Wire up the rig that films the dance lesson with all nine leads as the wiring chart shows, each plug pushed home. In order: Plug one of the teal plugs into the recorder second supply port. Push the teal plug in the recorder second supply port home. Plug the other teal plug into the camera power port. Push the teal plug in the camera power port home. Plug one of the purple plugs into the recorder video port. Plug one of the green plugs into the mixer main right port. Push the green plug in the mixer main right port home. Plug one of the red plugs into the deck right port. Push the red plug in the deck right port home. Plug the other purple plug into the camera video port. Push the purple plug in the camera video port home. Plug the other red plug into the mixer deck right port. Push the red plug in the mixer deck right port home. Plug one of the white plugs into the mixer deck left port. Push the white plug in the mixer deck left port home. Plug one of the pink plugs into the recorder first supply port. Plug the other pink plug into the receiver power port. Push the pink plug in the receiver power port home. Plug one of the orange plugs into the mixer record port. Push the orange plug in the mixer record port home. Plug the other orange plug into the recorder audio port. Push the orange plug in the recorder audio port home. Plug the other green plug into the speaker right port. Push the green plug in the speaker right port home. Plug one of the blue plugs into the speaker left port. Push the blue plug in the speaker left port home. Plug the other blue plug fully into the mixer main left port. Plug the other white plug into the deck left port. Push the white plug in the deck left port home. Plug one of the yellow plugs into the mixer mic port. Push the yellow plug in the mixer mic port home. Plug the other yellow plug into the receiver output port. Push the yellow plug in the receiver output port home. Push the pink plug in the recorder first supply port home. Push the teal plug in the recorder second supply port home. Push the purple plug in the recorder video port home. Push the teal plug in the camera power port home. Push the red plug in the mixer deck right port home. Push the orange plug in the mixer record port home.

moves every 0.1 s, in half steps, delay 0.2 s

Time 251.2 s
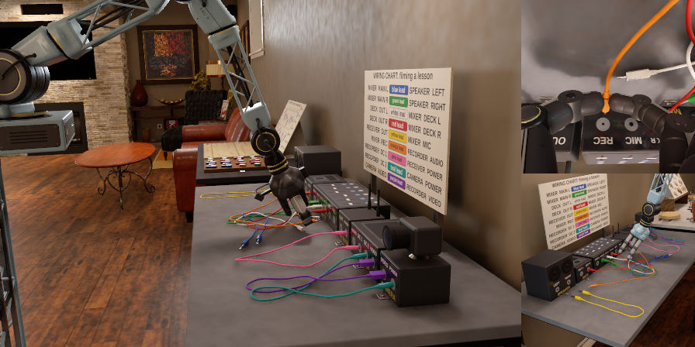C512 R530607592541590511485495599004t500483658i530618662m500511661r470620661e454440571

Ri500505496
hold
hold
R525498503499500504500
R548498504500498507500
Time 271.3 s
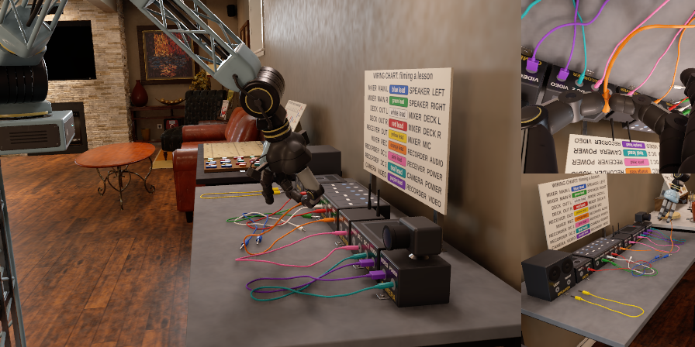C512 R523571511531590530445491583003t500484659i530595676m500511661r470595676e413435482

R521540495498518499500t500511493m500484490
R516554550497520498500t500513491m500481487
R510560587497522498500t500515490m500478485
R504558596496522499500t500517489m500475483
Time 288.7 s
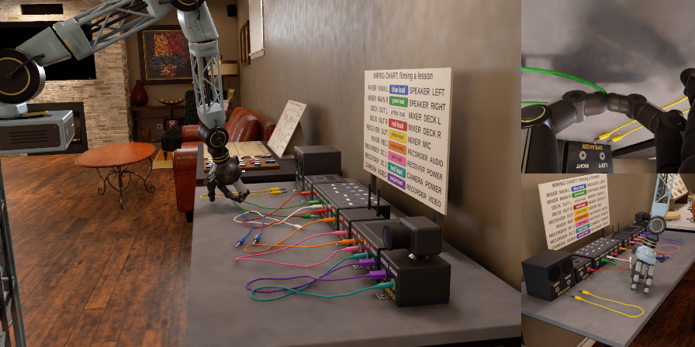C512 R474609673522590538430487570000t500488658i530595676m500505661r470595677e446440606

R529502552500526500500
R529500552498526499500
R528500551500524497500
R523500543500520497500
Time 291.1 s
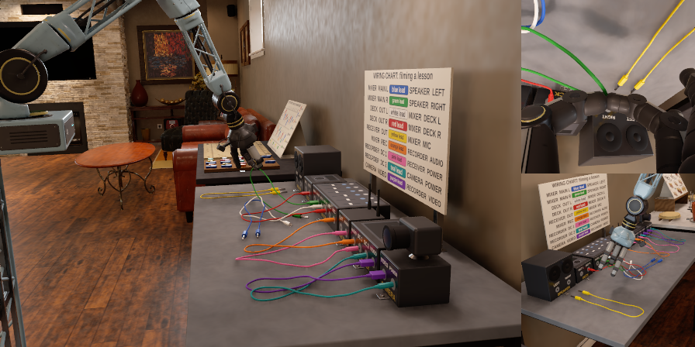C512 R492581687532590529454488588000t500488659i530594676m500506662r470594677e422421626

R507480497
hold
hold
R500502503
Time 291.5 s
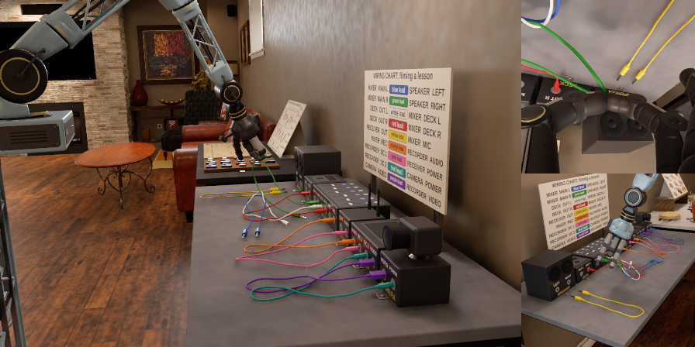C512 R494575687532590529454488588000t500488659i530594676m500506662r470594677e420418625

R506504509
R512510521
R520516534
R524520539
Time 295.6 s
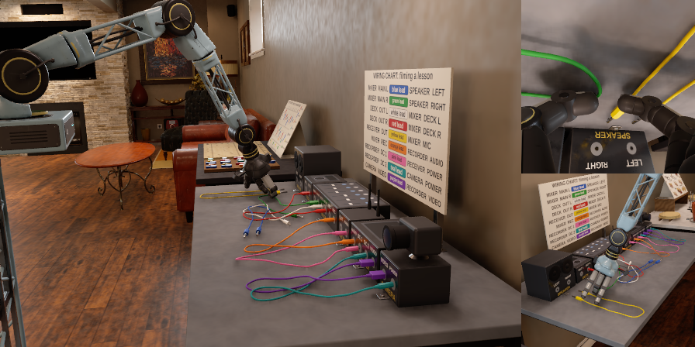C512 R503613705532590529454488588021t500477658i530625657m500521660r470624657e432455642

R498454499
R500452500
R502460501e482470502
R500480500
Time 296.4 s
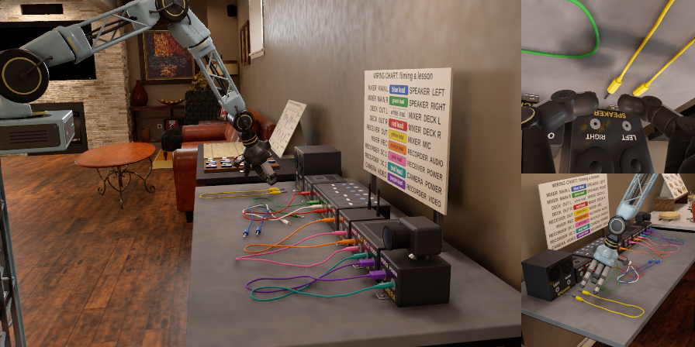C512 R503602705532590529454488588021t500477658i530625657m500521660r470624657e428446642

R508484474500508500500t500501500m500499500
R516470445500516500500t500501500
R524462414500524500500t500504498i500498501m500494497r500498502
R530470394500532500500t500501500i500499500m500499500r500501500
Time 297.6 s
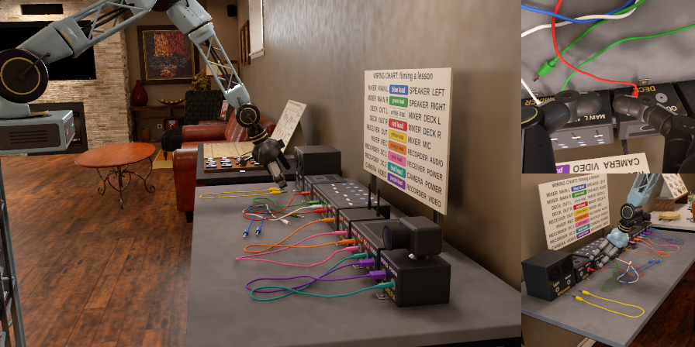C512 R518595654543590510504488599012t500480657i530624657m500516659r470625657e430435630

R517540441498518499500i500505496
R511534456498514499500
R507518476i500504496
Ri500501499
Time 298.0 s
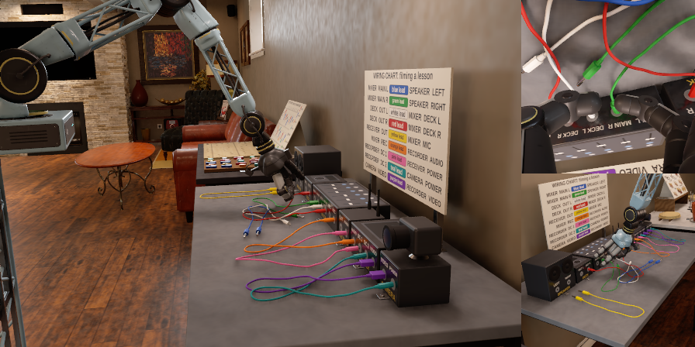C512 R523602639544590503520487597013t500480657i530623659m500517660r470625657e435441628

hold
hold
R494514508499510502500t500496500m500504500
R489528516500520500500t500495500m500506500
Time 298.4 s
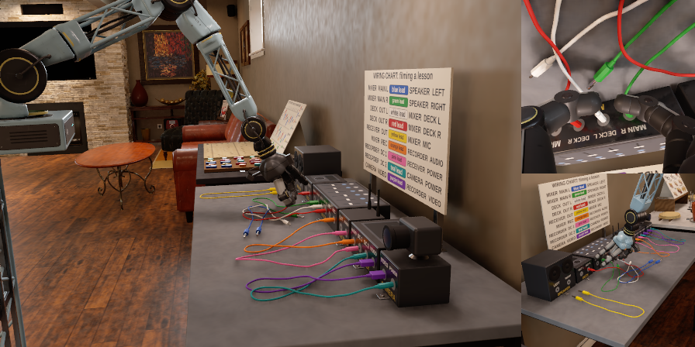C512 R523604637544590502522488597013t500480657i530625657m500517660r470625657e436442628

R489534519500516500500
R494532508500508500500
R500530497
R498528499
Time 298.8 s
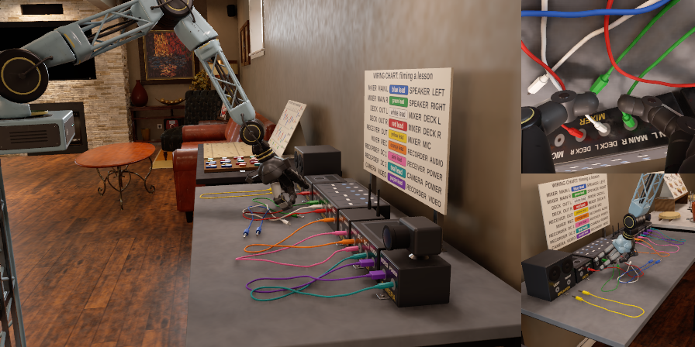C512 R522609639543590497531488594023t500476657i530625657m500522660r470625657e433449638

R499524502498500499500
R500520500
R500512500t500499501
hold
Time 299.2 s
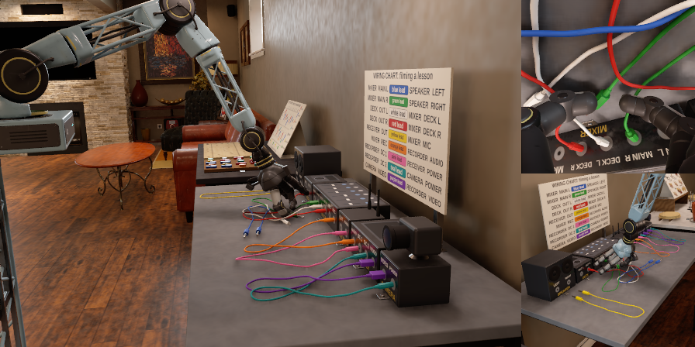C512 R522615639544590497532488594024t500476657i530625657m500523660r470625657e434453639

Rm500500501
hold
Rt500501501m500499500
R501504498t500504501m500495500
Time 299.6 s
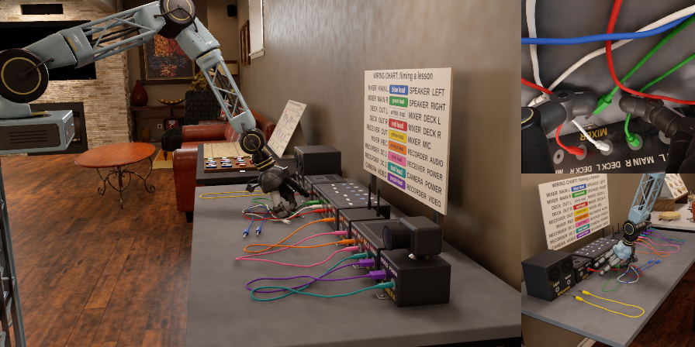C512 R522616639544590496532488594024t500476657i530625657m500523660r470625657e434453639

hold
R501502498t500504501m500495500
Rm500495500
Rt500503501m500495500
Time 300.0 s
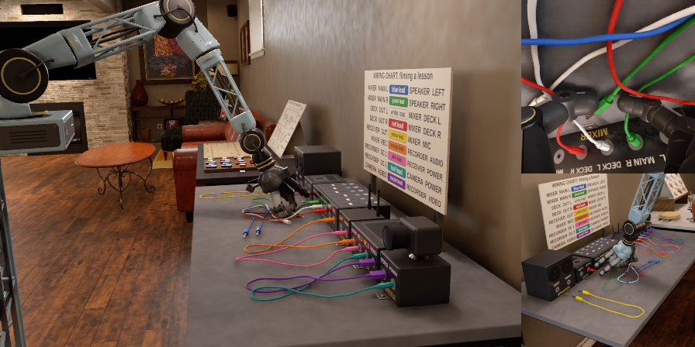C512 R522616639544590496532488594017t500479657i530625657m500519660r470625657e434453639

Rt500503500m500495500
Rt500503500m500495500
Rt500502498i500499501m500494497r500499501
Rt500510495i500496504m500483490r500496503
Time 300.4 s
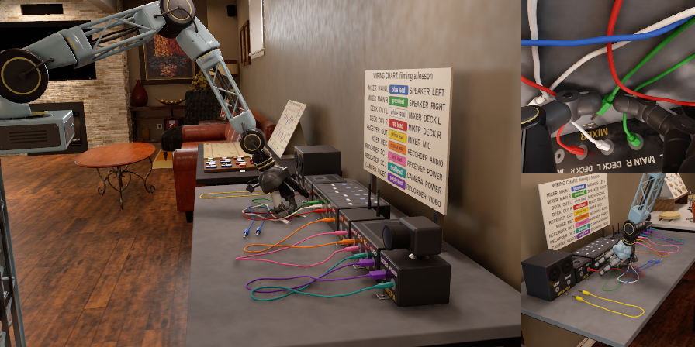C512 R522615639544590496532488594010t500481658i530625657m500515661r470625657e434453639

Rt500517490i500493506m500473481r500492506
R500496500t500518489i500491507m500471479r500492507
R500490500t500519488i500490508r500492506
R501482498t500518488i500493505m500472481r500492506
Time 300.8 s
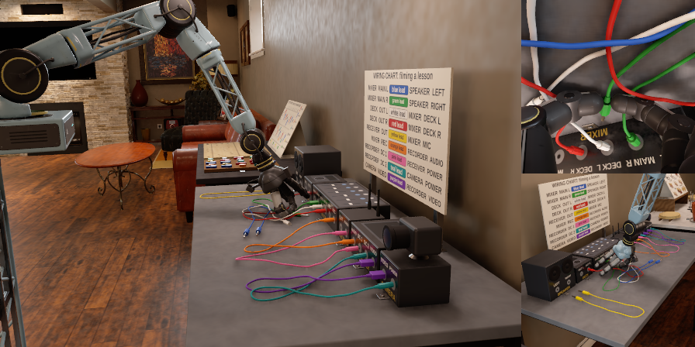C512 R522616639544590496532488594007t500482658i530619662m500513660r470619661e434453639

R501476498t500516491i500495504m500477486r500490507
R500476500t500513493i500494504m500482490r500494504
R500478500t500511494i500496503m500485492
R500486500i500498501r500503498
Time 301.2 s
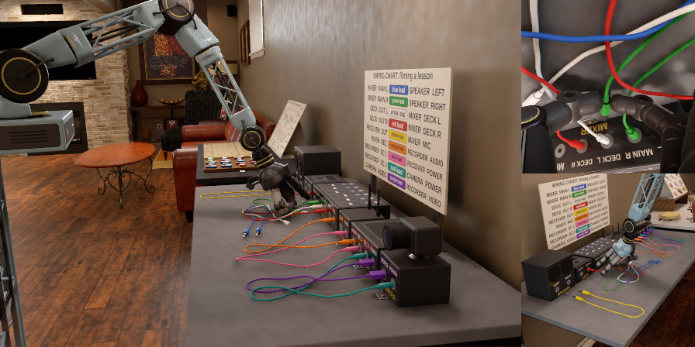C512 R522612639544590497532488594006t500482659i530609669m500512660r470605672e433450638

Ri500501499m500484491
hold
Ri500499501
R500496500i500497502
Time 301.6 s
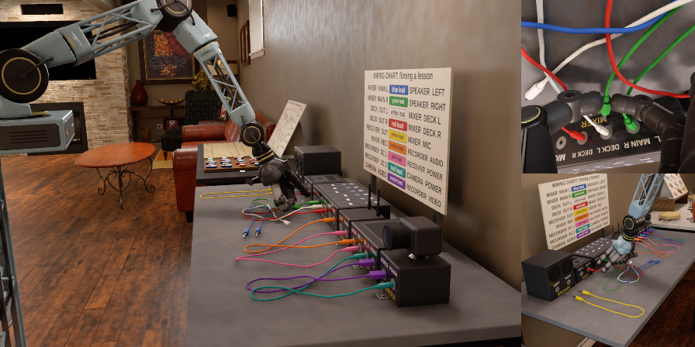C512 R522610639544590497532488594006t500482659i530606672m500512661r470603673e432448638

R500484500i500498501
R497470500i500502499r500504497
R484458501i500501499
R470454501
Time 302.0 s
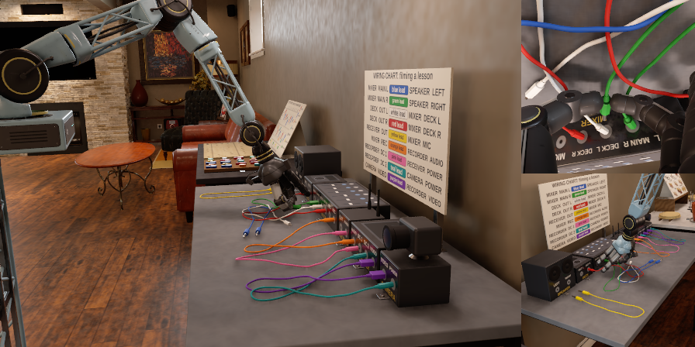C512 R522607639544590497532488594006t500482659i530604673m500512661r470603673e431446638

R448460505
R427476507i500498501r500506496
R418484509t500513492i500497502m500481489
R418486509i500496502m500482489
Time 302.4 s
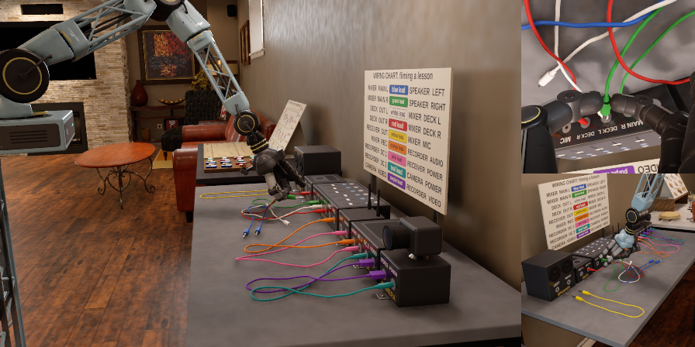C512 R513599640544590497532488594006t500482659i530604672m500512661r470601674e424436639

R417486510t500512493m500483490
R415486509t500511494i500499500m500484491
R420486517i500498500
R423488526499498502500t500511493i500498501
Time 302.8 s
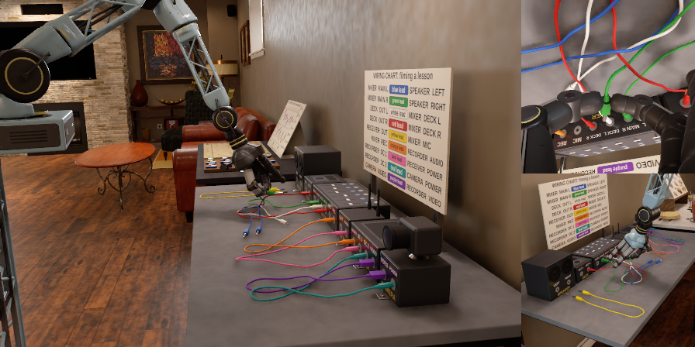C512 R496596642544590497532488594006t500482659i530600674m500512661r470602674e415428641

R433492543499494502500t500512492i500496502m500482489
R443494557499492502500t500511493i500496502m500484490
R458496571499490502500i500497501
R466498579497490500500
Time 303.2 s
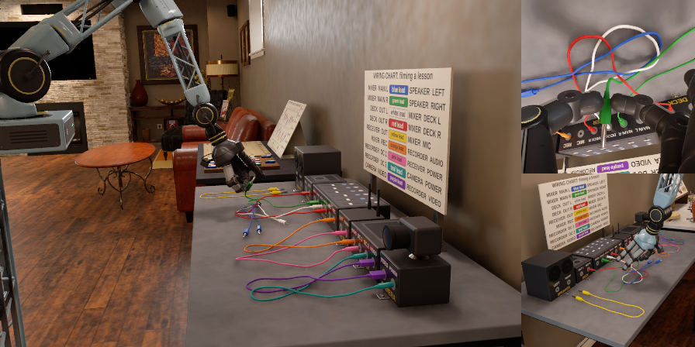C512 R481594648544590498529488595006t500483659i530598675m500512661r470602674e404425647

R474500582497488500500i500499500
R479502583497488500500
R497504584497486500500
R515504586497484500500
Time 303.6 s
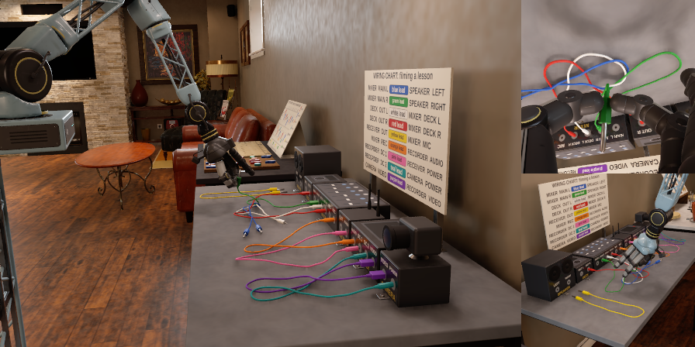C512 R474593665543590500521490597006t500483659i530595676m500512661r470602674e391428658

R542506583497484500500
R564504576500484500500e512544521
R577502571500482500500m500482489e527544514
R577500571498482499500t500513492m500479487e532544510
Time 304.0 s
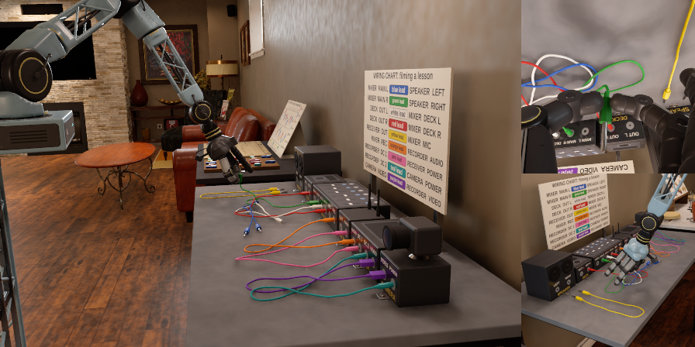C512 R479594683543590503511492599006t500483659i530594676m500512661r470603674e387438666

R577500571498482499500t500515490m500477484e536546508
R573504571500482500500t500517489m500474482e537550506
R567514564500484500500t500519487m500472479e541554504
R560528557501486498500t500521486m500469477
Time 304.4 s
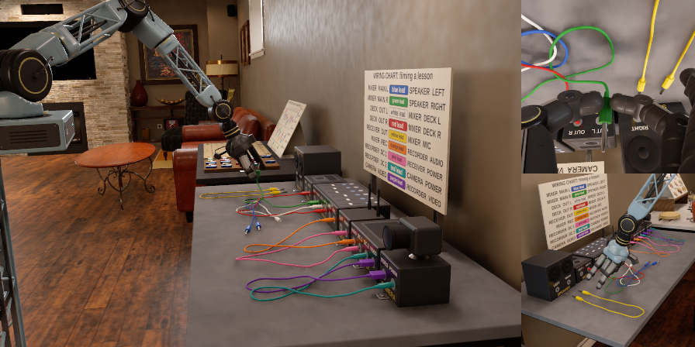C512 R495595698542591506498494600006t500483659i530594676m500512661r470603674e393449669

R552540548501488498500
R541546539501490498500
R533542530501492498500
R524534522501494498500
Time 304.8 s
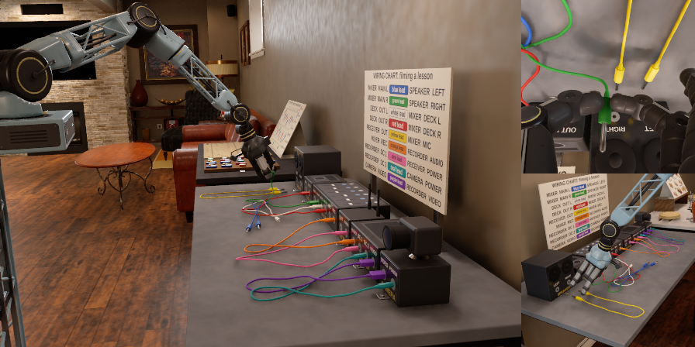C512 R507602710541591509489495599006t500483660i530594676m500512661r470603674e401462671

R512520511t500519487i500499500m500471479
Rt500517488m500473481r500505497
Rt500514491i500496502m500478486r500503498
Rt500511493m500483489
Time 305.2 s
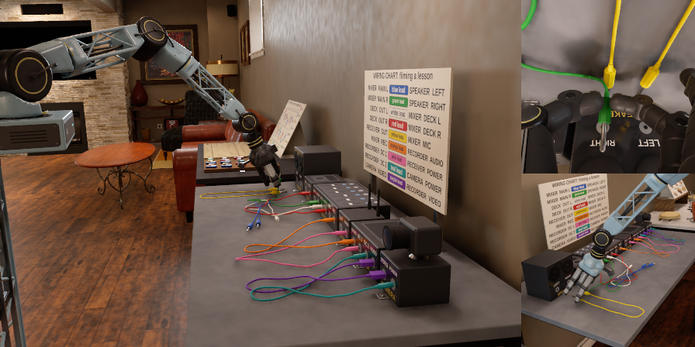C512 R511608714541591511485495599006t500483660i530594676m500512661r470603674e404468671

R500498497i500499501m500484490r500502499
R496486488503500500500i500501499r500504497
R491474471504500501500
R486476451506500502500
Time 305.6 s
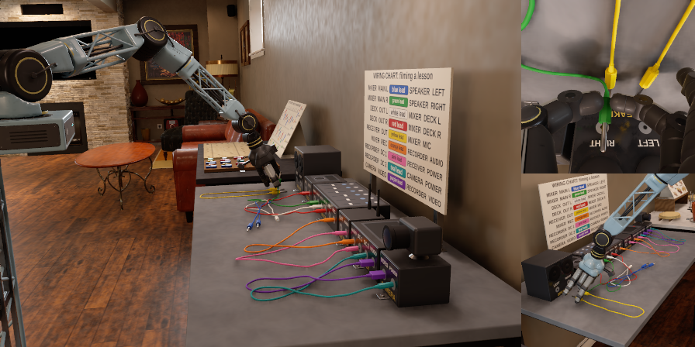C512 R511607714541590511485495599006t500483659i530591678m500512661r470603674e404466670

R480490437508500503500i500502499r500505497
R481512443506500502500m500482489
R485530458504500501500i500502500m500483489r500506496
R488540475503500502500
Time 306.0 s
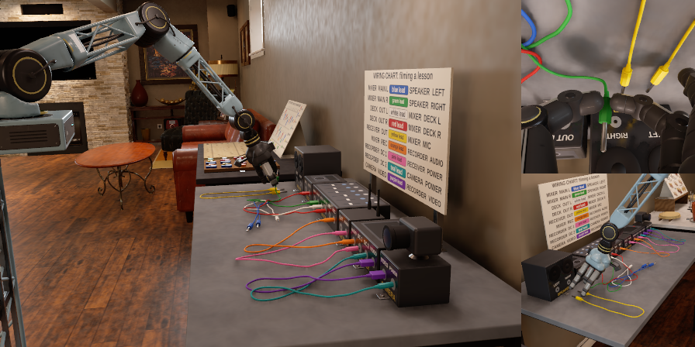C512 R508604703541590515485490598006t500483659i530593676m500512661r470603674e411454661

R495536487
R497530490m500482489
R499526494t500513491m500479486
R502524497t500515490m500477484
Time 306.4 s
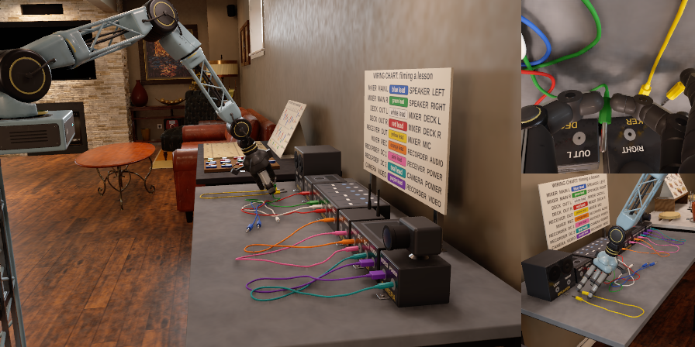C512 R506611699540590517485488598006t500483659i530595676m500512661r470603673e417455657

R501520498t500517489m500474482
Rt500515491m500480487
Rt500516490m500477485
Rt500516490
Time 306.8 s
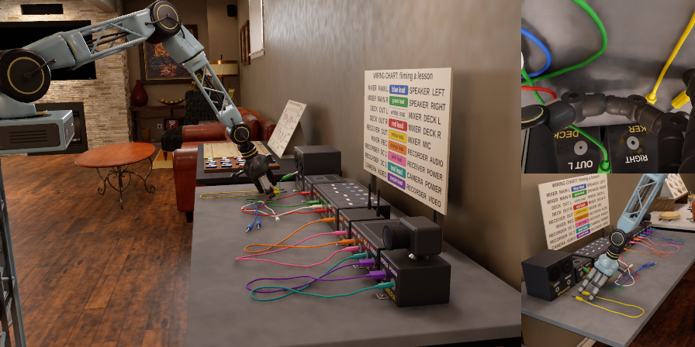C512 R506614698540590519485486598000t500487656i530598675m500505656r470603673e421456655

R500508500t500517490m500476484
Ri500497501r500504498
Rt500511493i500504498m500484489r500508494
Rt500497498i500514492m500502498r500516488
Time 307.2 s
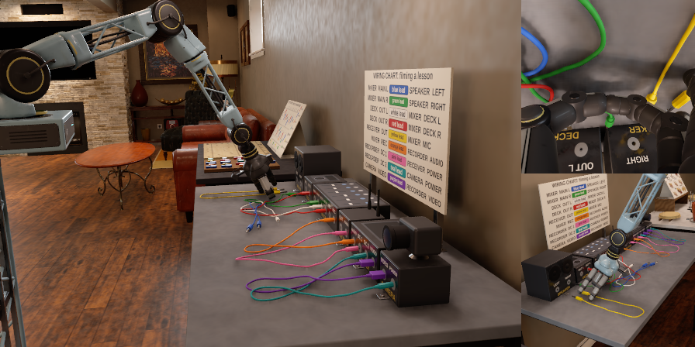C512 R506614698539590519485486598000t500488657i530598675m500505657r470603673e421456654

Rt500487501i500522486m500517502r500512491
Rt500485502i500513492m500520503r500513490
Rt500488502i500515488r500509492
Rt500494501i500510492m500508502r500507494
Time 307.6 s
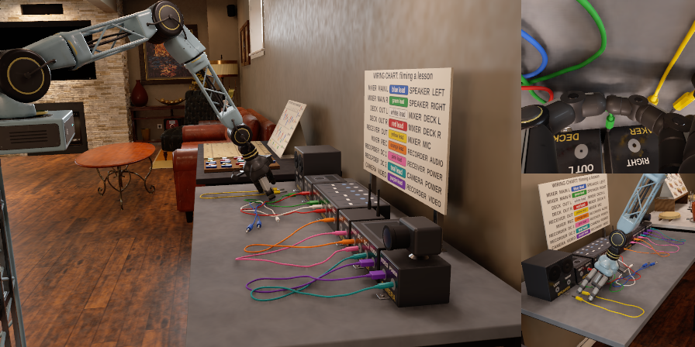C512 R506615698539590518485487598006t500482657i530613666m500512658r470616664e420458656

hold
Rm500499500
Rm500499500
hold
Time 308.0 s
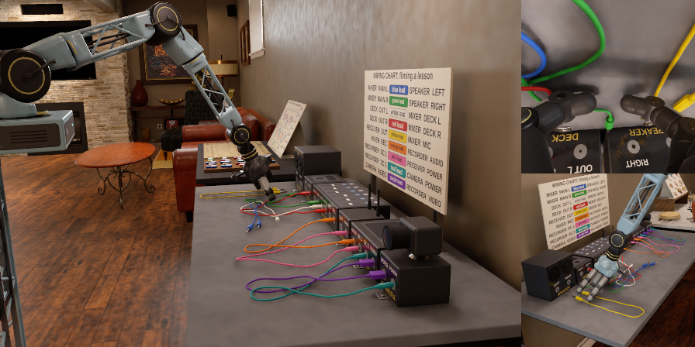C512 R506615698540590517485488598027t500474658i530625657m500524660r470625657e418458657

Rt500501500
R500498500
R500488500
R500474500
R500464500
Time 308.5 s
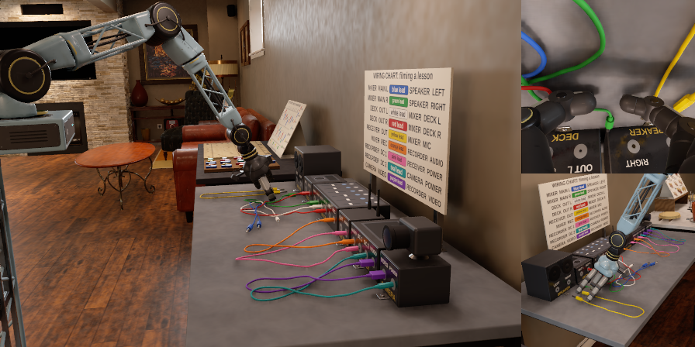C512 R506614698540590517485488598026t500474658i530625656m500523660r470625657e418457657

R500464500
R501466498
R501468498
R500476500
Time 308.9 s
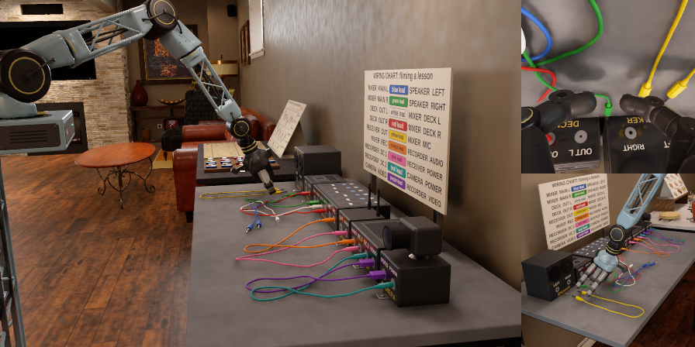C512 R506607698540590517485488598026t500475658i530625656m500523660r470625657e416452656

hold
hold
R501500498
hold
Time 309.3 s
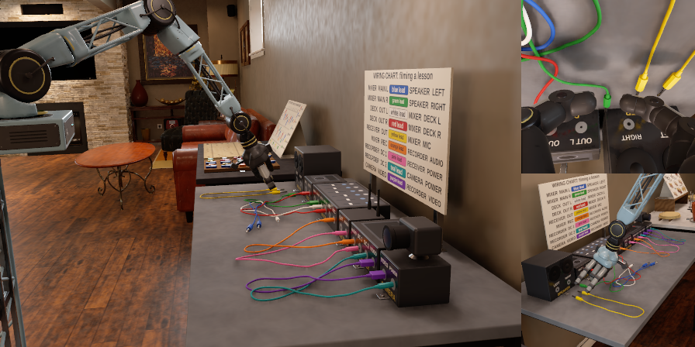C512 R506604698540590517485488598026t500475658i530625656m500523660r470625657e415450656

hold
R529500508e501520508
R556500517500502500500
R572502523500504500500
R566502522
R541500512
